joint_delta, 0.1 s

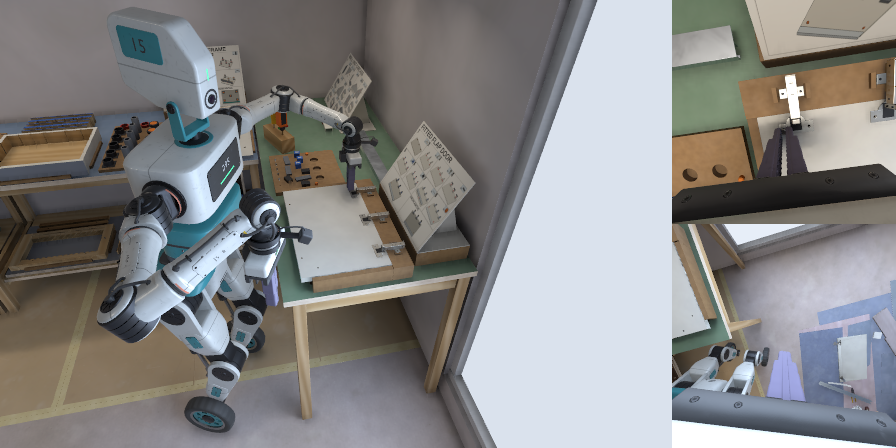R joints 97 68 -68 112 104 -115 47, 379 -340 279, 0 0 -100, 0 -100 0, 0. L joints 77 75 -85 95 -94 82 43, 431 455 59, 0 0 -100, 40 -92 0, 8. Torso joints 377. Base. Camera 636 -933 1028, -14 76 -64, 98 19 1

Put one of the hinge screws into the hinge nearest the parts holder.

L498500499499499498500510 B500500500
